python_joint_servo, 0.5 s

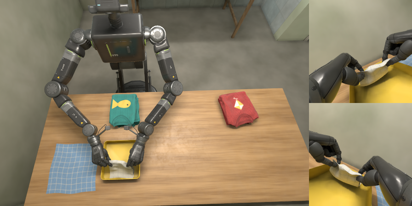R joints 72 30 -88 72 -8 -20 107, 706 -80 84, 50 42 -76, 82 7 57, 0, tips 14 40 125, 17 53 126, 6 45 63, -10 43 56, -22 42 51. L joints 57 18 -58 67 13 -22 58, 712 22 86, 48 -43 -76, -81 10 -57, 0, tips 15 -40 123, 18 -55 124, 6 -45 63, -10 -43 56, -22 -42 51. Torso joints 271. Base. Camera 802 171 1074, -42 2 -91, 5 100 -1
right.servo_j([1.260, 0.526, -1.530, 1.261, -0.141, -0.347, 1.860])
right.gripper.move(0.000)
right.move_thumb(0.014, 0.040, 0.125)
right.move_index(0.017, 0.053, 0.126)
right.move_middle(0.006, 0.045, 0.063)
right.move_ring(-0.010, 0.043, 0.056)
right.move_little(-0.022, 0.042, 0.051)
left.servo_j([1.002, 0.311, -1.012, 1.175, 0.229, -0.390, 1.018])
left.gripper.move(0.000)
left.move_thumb(0.015, -0.040, 0.123)
left.move_index(0.018, -0.055, 0.124)
left.move_middle(0.006, -0.045, 0.063)
left.move_ring(-0.010, -0.043, 0.056)
left.move_little(-0.022, -0.042, 0.051)
torso.move(0.271)
base.move(0.000, 0.000, 0.000)

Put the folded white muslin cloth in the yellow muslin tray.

right.servo_j([1.330, 0.544, -1.645, 1.309, 0.022, -0.376, 1.827])
right.move_thumb(0.017, 0.063, 0.115)
right.move_index(0.020, 0.029, 0.115)
right.move_middle(0.006, 0.044, 0.063)
right.move_ring(-0.011, 0.043, 0.056)
right.move_little(-0.021, 0.041, 0.052)
left.servo_j([1.005, 0.343, -1.051, 1.233, 0.313, -0.469, 1.013])
left.move_thumb(0.018, -0.055, 0.116)
left.move_index(0.019, -0.039, 0.117)
left.move_middle(0.006, -0.044, 0.063)
left.move_little(-0.021, -0.042, 0.051)
